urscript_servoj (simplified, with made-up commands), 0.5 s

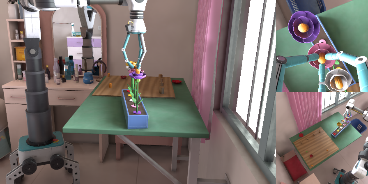R joints 69 85 -67 82 88 -92 -109, 433 -713 1033, 0 0 -100, -26 97 0, 17, tips 0 -15 199, 13 7 199, -13 7 199. Torso joints 439. Base. Camera 22 -1792 1253, 35 89 -28, 93 -36 2
servoj([1.2059, 1.4883, -1.1631, 1.4304, 1.5278, -1.6022, -1.9005])
rq_move(231)
set_thumb([0.000, -0.015, 0.199])
set_index([0.013, 0.007, 0.199])
set_middle([-0.013, 0.007, 0.199])
set_torso([0.439])
set_base([0.000, 0.000, 0.0000])

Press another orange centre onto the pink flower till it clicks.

servoj([1.2031, 1.4952, -1.1634, 1.4350, 1.5309, -1.6001, -1.9021])
rq_move(226)
set_thumb([0.000, -0.017, 0.199])
set_index([0.014, 0.008, 0.200])
set_middle([-0.014, 0.008, 0.199])
set_base([0.000, 0.000, -0.0002])
